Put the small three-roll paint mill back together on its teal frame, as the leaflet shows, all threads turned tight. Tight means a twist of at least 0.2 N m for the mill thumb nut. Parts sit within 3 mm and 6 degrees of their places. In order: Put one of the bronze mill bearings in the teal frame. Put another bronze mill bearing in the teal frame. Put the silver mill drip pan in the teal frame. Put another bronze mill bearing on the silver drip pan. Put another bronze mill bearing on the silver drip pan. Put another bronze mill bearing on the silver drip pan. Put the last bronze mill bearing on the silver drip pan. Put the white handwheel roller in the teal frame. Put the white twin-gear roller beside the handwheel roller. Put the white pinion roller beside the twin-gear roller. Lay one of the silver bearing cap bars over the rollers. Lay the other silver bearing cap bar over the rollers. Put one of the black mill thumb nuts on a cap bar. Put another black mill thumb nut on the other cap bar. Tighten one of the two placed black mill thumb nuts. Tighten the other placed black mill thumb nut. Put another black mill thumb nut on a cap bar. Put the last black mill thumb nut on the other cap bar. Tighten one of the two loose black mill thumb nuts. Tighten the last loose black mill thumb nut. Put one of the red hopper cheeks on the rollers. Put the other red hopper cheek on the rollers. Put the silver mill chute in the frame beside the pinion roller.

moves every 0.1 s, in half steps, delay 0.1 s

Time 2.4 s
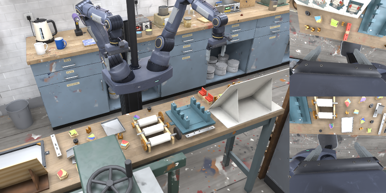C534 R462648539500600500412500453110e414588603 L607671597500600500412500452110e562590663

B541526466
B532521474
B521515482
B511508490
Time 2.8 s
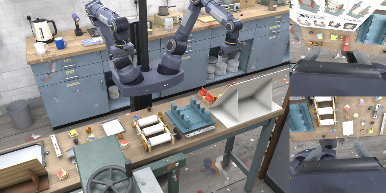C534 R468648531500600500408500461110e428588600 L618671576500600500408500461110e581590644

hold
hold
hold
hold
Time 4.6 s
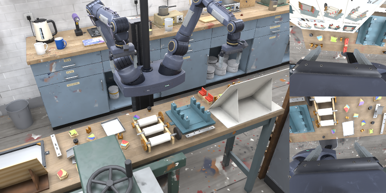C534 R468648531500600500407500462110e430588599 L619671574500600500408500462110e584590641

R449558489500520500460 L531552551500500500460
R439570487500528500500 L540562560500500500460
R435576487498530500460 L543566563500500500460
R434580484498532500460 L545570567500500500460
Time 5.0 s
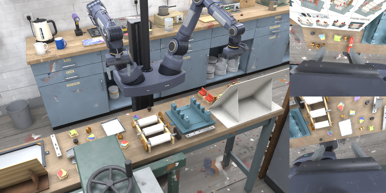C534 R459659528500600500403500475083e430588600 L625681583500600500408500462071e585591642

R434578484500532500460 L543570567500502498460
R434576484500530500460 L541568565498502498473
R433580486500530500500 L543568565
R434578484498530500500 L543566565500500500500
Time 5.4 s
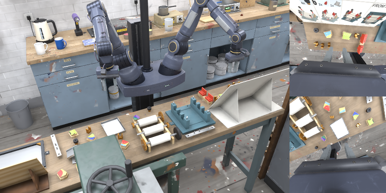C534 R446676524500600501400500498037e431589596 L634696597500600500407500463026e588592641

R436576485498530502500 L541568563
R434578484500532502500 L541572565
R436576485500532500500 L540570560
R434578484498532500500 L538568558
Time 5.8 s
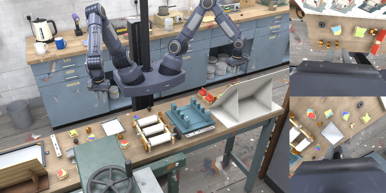C534 R432693521500600500402500520026e430591586 L643710610499600500407500463026e596596638

R434578484498530500500 L528558544
R433580486500530502500 L518546531
R436578485500526502500 L508526515
R443576486498522500500
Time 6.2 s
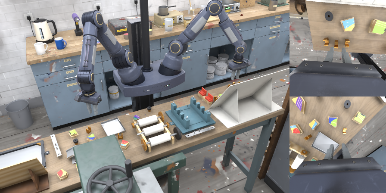C534 R419709517500600500409500541026e427596573 L649723619500600500407500463026e604603636

R457564490498514500500
R470550496
R486528500
R496508501
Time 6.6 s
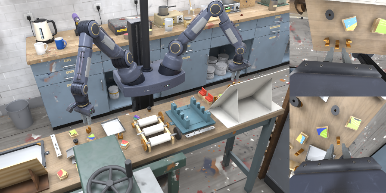C534 R409724515500600500414500551026e423604562 L650724619500600500407500463026e605604636

hold
hold
hold
hold
R500498502
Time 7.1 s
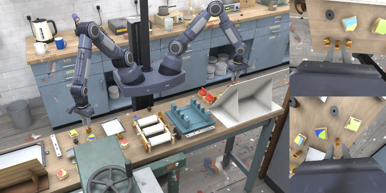C534 R409725515500600500414500551026e423605561 L650724619500600500407500463026e605603636

R500496502
hold
hold
hold
R500518502500502500500
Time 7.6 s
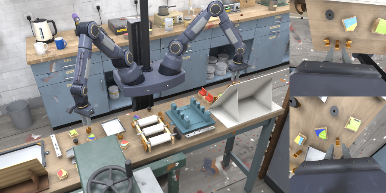C534 R409724515500600500414500551026e423605562 L650724619500600500407500463026e605604636

R499536504
R499544504
R498540502
R500532502
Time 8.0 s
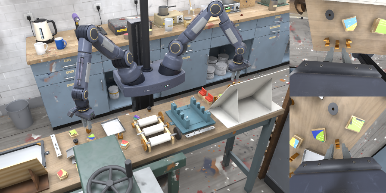C534 R409732515500600500414500552026e422608558 L650724619500600500407500463026e605604636

R500522502
R500510502
hold
hold
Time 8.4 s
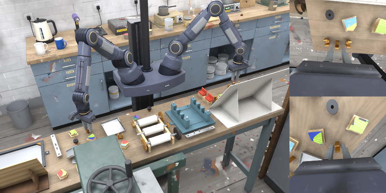C534 R409736515500600500414500552026e421611555 L650724619500600500407500463026e605604636

R500500502500500500474
hold
hold
hold
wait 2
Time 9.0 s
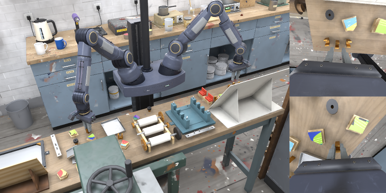C534 R409736515500600500414500552014e421611555 L650724619500600500407500463026e605603636

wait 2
R500472502
R504442503500498500500
R518416505500492500500
R537410507500486500500
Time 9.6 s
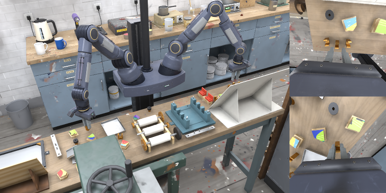C534 R409728515500600500414500551014e422607558 L650724619500600500407500463026e605603636

R565422510500482500500
R585442510500478500500
R599466512500478500500e518478529
R605482513500478498500
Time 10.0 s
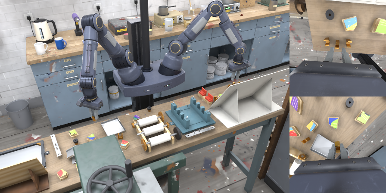C534 R424714517499600500408500538014e428598569 L650724620500600500407500463026e605603636

R607492516500478498500
R607496514500478500500
R611496514500478500500
R607496516500478498500
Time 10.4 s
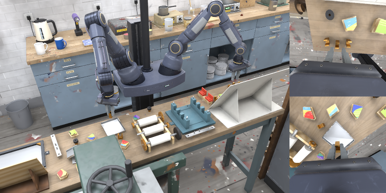C534 R447712520499600500403499523014e432595571 L650724619500600500407500463026e605604636

R607496516500478498500
R605496513500478500500
R609496514500478500500
R607496516500478498500
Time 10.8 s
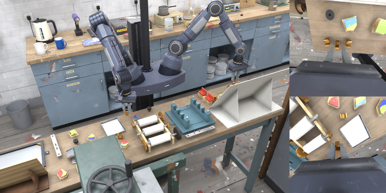C534 R469712522499600500400499507014e438595567 L650724620500600500407500463026e605603636

R607496516500478498500
R607496514500478500500
R609496514500478500500
R609496516500478498500
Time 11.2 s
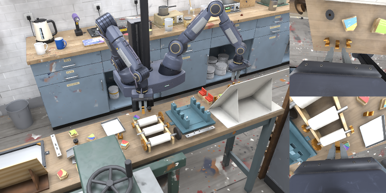C534 R492711525499600500400499492014e448597561 L650724620500600500407500463026e605603636

R609496514500476498500
R607496514500478498500
R609496514500478498500e563522473
R607496516498478500500e564526475
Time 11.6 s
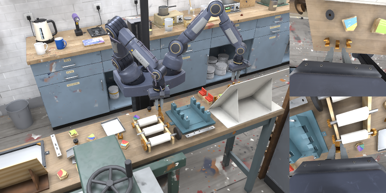C534 R515711528500600500403500476014e460600555 L650725620500600500407500463026e605603636

R603498513498480500500e568528480
R599504512500484498500
R581510512500490498500
R555516508
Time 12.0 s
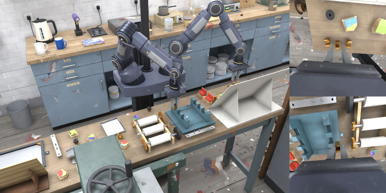C534 R537711531500600500407500463014e475606551 L650725620500600500407500463026e605603636

R526512504
hold
R498498502
hold
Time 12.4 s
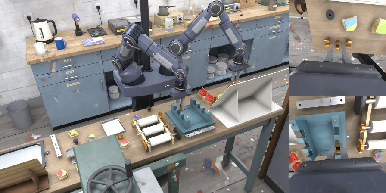C534 R542713531500600500407500462014e481609550 L650725620500600500407500463026e605603636

R498498502500498500500
hold
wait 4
R496498499
hold
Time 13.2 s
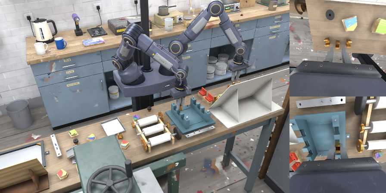C534 R542713531500600500408500462014e481609550 L650725620500600500407500463026e605603636

hold
hold
R498506502 L500516498
R498516500 L503534496
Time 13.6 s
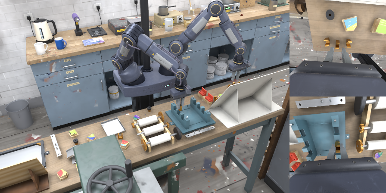C534 R542713531500600500408500462014e481609550 L650725620500600500407500463026e605603636

R498522500 L502544498
R498524502 L500542500
R498526502 L498532502
R498528502 L498520502
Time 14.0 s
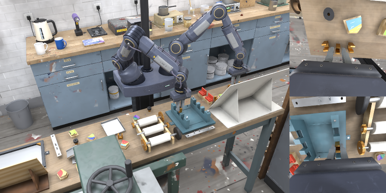C534 R542718531500600500408500462014e483611548 L650734619500600500407500463026e610608634

R498526502 L498508502
R496524501
R496518501
R498514500
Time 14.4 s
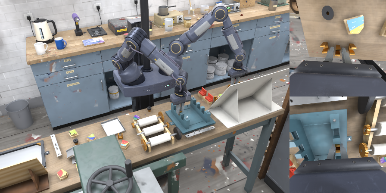C534 R542723531500600500408500462014e485613547 L650736619500600500407500463026e612610633

R498516500
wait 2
L498498500
hold
L496498497
hold
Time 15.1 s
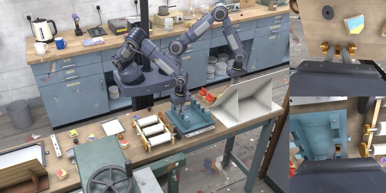C534 R542723531499600500408499462014e485613547 L650736619500600500407500463026e612610633

hold
hold
R498506502
R498496502
L498496500
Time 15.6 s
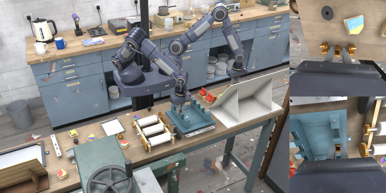C534 R542723531499600500408499462014e485613547 L650736619500600500407500463026e612610633

hold
R498502502
R498508502
R498512502
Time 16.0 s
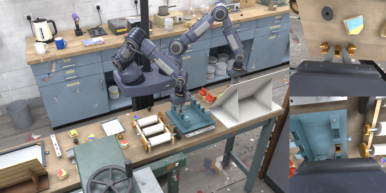C534 R543723531500600500408500462014e485613547 L650736619500600500407500463026e612610633

R498514502
R498516502
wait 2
R496502501
R496490501
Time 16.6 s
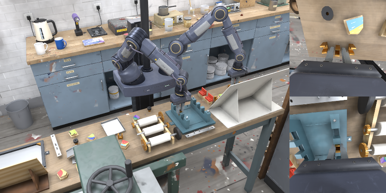C534 R543723531499600500408499462014e486613547 L650736619500600500407500463026e612610632

R496476501
R498464502
R498464502
R498466502
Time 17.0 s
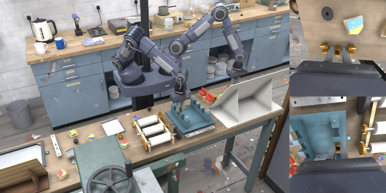C534 R542718531500600500408500462014e483611548 L650736619500600500407500463026e612610633

R498478502
hold
hold
hold
hold
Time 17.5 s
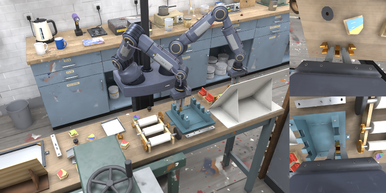C534 R542715531500600500408500462014e482609550 L650736619500600500407500463026e612610633

hold
hold
L498498502500500500474
hold
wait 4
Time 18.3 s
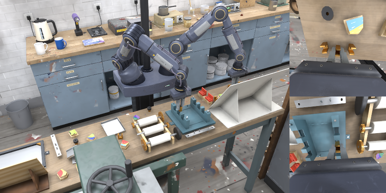C534 R542715531500600500408500462014e482609550 L650736619500600500407500463014e612610633

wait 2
R498502502
R498506502
R498514502
R498520500
R498524500
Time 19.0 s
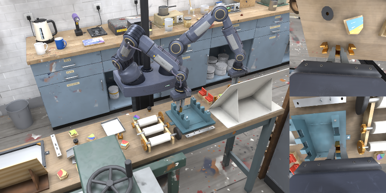C534 R543717531500600500408500461014e483610549 L650736619500600500407500463014e612610633

R498524502
R498526502
R498524502
R498518502
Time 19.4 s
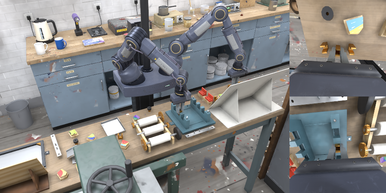C534 R543723531500600500408500462014e485612548 L650736619500600500407500463014e612610633

R496512501
Re499508492
hold
hold
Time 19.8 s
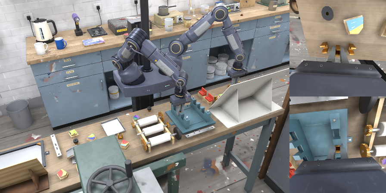C534 R543725531500600500408500462014e486614547 L650736619500600500407500463014e612610633

R498500500500500500510
hold
hold
hold
hold
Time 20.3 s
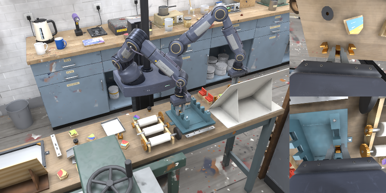C534 R543725531500600500408500462024e486614546 L650736619500600500407500463014e612610633

hold
R494472501500500500489 L498474500
R484448502500498500500 L494446497
R449446505500484500500 L485418490
R410466507500470500500 L473412478
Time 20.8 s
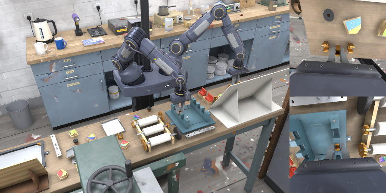C534 R542720531500600500408500461015e483611548 L650731618500600500407500463014e609607634

R388482506500458500500 L453420459
R382492505500450500500 L439438445
R386496506500448500500 L431462435500500500500
R384498507500446500500 L426478429
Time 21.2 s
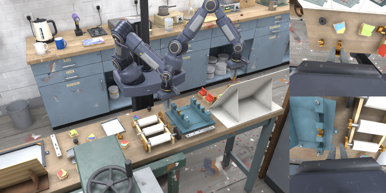C534 R521715532500600500422500438013e465604550 L642715611500600500407500463014e597598637

R386500508502448500500 L424490428
R386500508502448500500 L422494426
R386498506500448500500 L424494426
R386498506500446500500 L424494428
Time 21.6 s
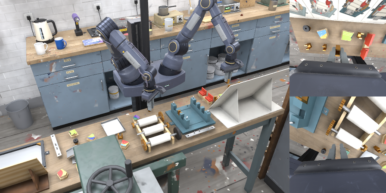C534 R497715533501600500451501413013e447600556 L627712595500600500407500463014e592595634

R384500507500446502500 L422494426
R384500507500446502500 L422496426
R386498508500446500500 L422496426
R388500508500448500500 L426494429
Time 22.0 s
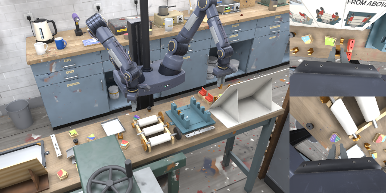C534 R473715534500600500487500401013e433597566 L611711579500600500407500463014e589594627

R386502508500446500500 L424494426
R390508506500448502500 L426496429
R392526505500450502500 L424496426
R406542507500458502500 L424496428
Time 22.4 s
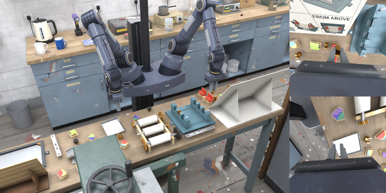C534 R450716535501600500525500403013e426595577 L595711564500600500407500463014e585595617

R437552505500474500500 L425498430
R465552503498488500500e471530465 L429504433
R488532502 L443512445
R497510504 L461516462
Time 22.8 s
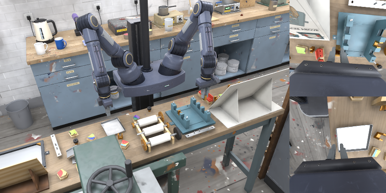C534 R436726536501600501544500410013e420600572 L580711549500600500407500463014e580598605

L482510483
L494504497498500500500
L500498502
hold
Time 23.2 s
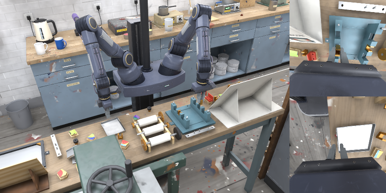C534 R435728536500600500544500410013e419601571 L574713544500600500407500463014e577600600

hold
R502498502500498500500
L504498503
L505500505
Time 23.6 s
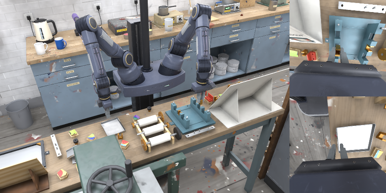C534 R436728536500600500544500410013e420601571 L574713544500600500407500463014e577600600

hold
hold
hold
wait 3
R500516500 L500506502
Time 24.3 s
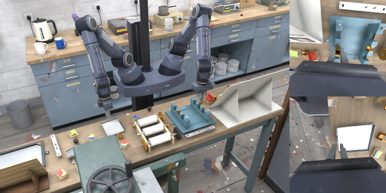C534 R436728536500600500545500411013e420601571 L575713544500600500407500463014e577600600

R500532500 L499514504
R500540500 L501520504
R500538502 L502524502
R501530504 L502526502
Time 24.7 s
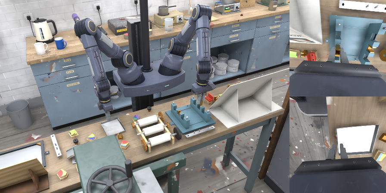C534 R436733536500600500545500411013e418604566 L575716544500600500407500463014e577601599

R502520502 L500526502
R500510502 L500526502
L502526502
L502518502
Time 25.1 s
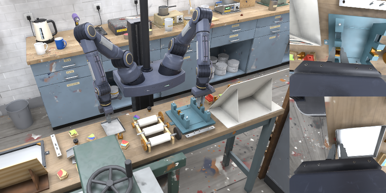C534 R436738536500600500545500411013e418607561 L575722544500600500407500463014e577604595

L502514502
hold
L502516502
hold
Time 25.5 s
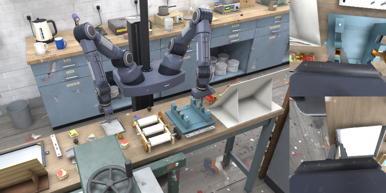C534 R435738536500600500545500411013e418607561 L575723544500600500407500463014e578604594

hold
hold
hold
R506498501
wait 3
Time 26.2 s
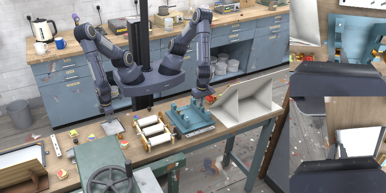C534 R436738536500600500545500411013e419607561 L575723544500600500407500463014e578604594

L501504504
L501496504
L501494504
L500496502
L500502502
